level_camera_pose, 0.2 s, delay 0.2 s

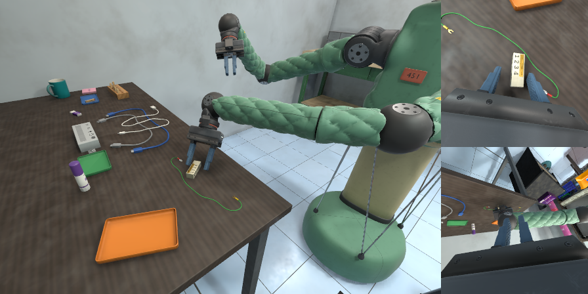R 43 209 859, 3 71 -70, 99 -13 -8, 18. L -69 434 555, -25 74 -62, -93 -1 37, 55. Camera 454, 1 55 84, 100 -1 0
R511552465503571430599487492018 L483608389475574438407499537055

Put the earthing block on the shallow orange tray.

L483609389475574438407500537000
